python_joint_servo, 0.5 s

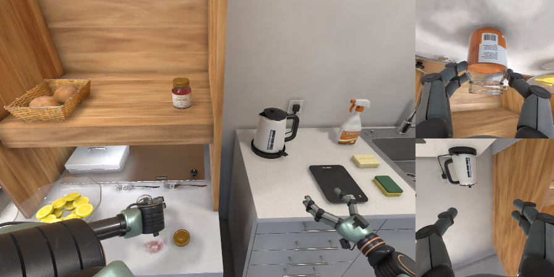R joints 41 -13 34 91 -53 162, 696 110 210, 45 89 0, -89 45 0, 100, tips 0 -59 146, 12 58 147, -12 58 147. L joints -31 51 110 -6 -74 9, 347 589 72, 28 69 -67, -92 38 0, 62, tips 0 43 145, 12 -36 146, -12 -34 146. Torso joints 886. Camera 117 62 763, 59 55 -59, 68 -73 0
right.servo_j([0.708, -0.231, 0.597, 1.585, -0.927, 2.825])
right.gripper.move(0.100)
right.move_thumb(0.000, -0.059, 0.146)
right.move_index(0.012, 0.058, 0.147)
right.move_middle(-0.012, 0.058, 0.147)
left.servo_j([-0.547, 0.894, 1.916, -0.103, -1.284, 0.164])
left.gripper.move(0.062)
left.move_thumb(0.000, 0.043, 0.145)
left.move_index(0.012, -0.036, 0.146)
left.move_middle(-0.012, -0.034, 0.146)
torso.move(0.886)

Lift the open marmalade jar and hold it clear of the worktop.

right.servo_j([0.704, -0.230, 0.604, 1.583, -0.928, 2.829])
right.move_thumb(0.000, -0.060, 0.146)
right.move_index(0.012, 0.058, 0.146)
right.move_middle(-0.012, 0.058, 0.146)
left.servo_j([-0.585, 0.995, 2.024, -0.049, -1.329, 0.193])
left.gripper.move(0.047)
left.move_thumb(0.000, 0.016, 0.139)
left.move_index(0.012, -0.013, 0.141)
left.move_middle(-0.012, -0.012, 0.141)
